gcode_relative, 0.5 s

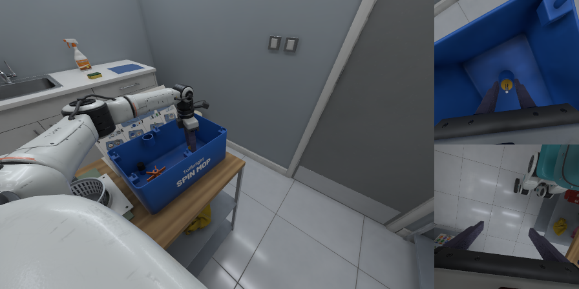R 301 -300 322, 0 0 -100, 0 100 0, 128. L 539 469 80, 0 -1 -100, -43 -90 1, 44. Base. Head 34 40. Camera 140 48 568, 63 43 -65, 56 -83 0

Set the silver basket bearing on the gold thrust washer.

T2 G91 G1 X-2.9 Y2.1 Z43.8
